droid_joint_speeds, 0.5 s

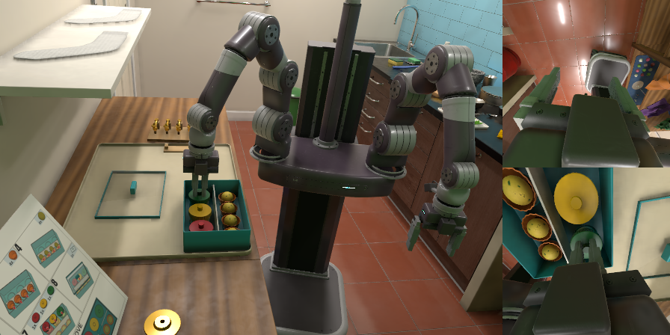R joints 38 -1 26 119 -1 33 -53, 289 -367 61, 2 -2 -100, 26 -96 3, 14. L joints 16 4 32 113 0 31 -16, 351 272 26, 0 0 -100, 0 -100 0, 94. Torso joints 596. Base. Camera 1191 -152 681, -86 -7 -50, -13 99 8

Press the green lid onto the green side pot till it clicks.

[-0.01, -0.04, -0.02, 0.01, -0.01, 0.03, 0.01, 0.69, 0.00, 0.00, 0.00, 0.00, 0.00, 0.00, 0.00, 0.00, 0.000, 0.000, 0.000, 0.000]
